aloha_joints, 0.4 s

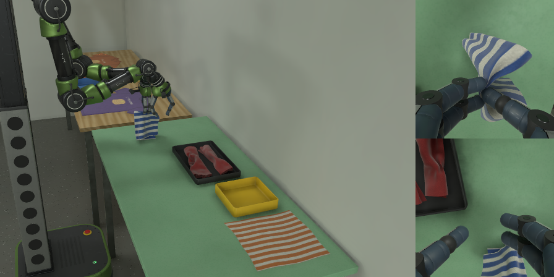R joints -8 0 112 -8 -72 -169, 520 -173 227, 0 0 -100, -100 6 0, 36, tips 0 -27 146, 12 26 147, -12 26 147. L joints -30 16 81 -36 -114 -69, 497 40 159, -1 -3 -100, -1 100 -3, 0, tips 0 5 143, 12 -7 145, -12 -7 145. Torso joints 843. Base. Camera -16 -2047 1014, 35 84 -43, 93 -37 3
[-0.532, 0.277, 1.406, -0.622, -1.993, -1.199, 0.00, 0.000, 0.005, 0.143, 0.012, -0.007, 0.145, -0.012, -0.007, 0.145, -0.141, 0.002, 1.948, -0.135, -1.260, -2.950, 0.28, 0.000, -0.027, 0.146, 0.012, 0.026, 0.147, -0.012, 0.026, 0.147, 0.843, 0.000, 0.000, 0.000]

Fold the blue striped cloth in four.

[-0.537, 0.261, 1.436, -0.650, -1.967, -1.267, 0.00, 0.000, -0.004, 0.139, 0.012, 0.001, 0.142, -0.012, 0.002, 0.141, -0.142, 0.002, 1.949, -0.135, -1.261, -2.950, 0.29, 0.000, -0.027, 0.146, 0.012, 0.025, 0.147, -0.012, 0.026, 0.147, 0.843, 0.000, 0.000, 0.000]
